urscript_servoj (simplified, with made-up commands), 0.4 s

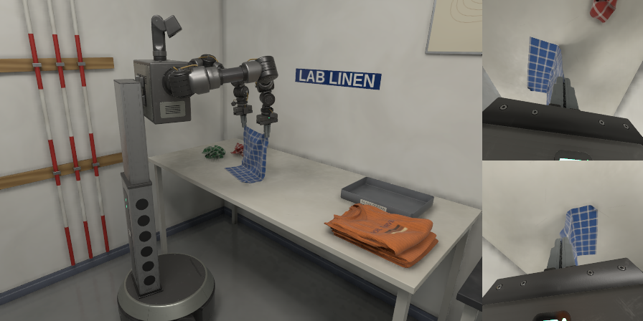R joints 100 14 -117 85 -61 9 72, 590 -123 273, 8 7 -99, -100 0 -8, 2. L joints 99 17 -115 86 -63 8 69, 592 146 274, 8 -7 -99, 100 0 8, 2. Torso joints 903. Base. Camera -388 -1642 736, 45 83 -32, 88 -47 1
right: servoj([1.7529, 0.2408, -2.0508, 1.4839, -1.0602, 0.1609, 1.2621])
right: rq_move(251)
left: servoj([1.7366, 0.2993, -2.0148, 1.4924, -1.0941, 0.1425, 1.2054])
left: rq_move(251)
set_torso([0.903])
set_base([0.000, 0.000, 0.0000])

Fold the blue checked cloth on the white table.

right: servoj([1.6724, 0.1806, -2.1337, 1.2552, -0.9588, 0.1871, 1.1362])
right: rq_move(255)
left: servoj([1.6526, 0.2032, -2.0818, 1.2418, -1.0073, 0.1623, 1.0876])
left: rq_move(255)
set_base([0.000, 0.000, -0.0002])
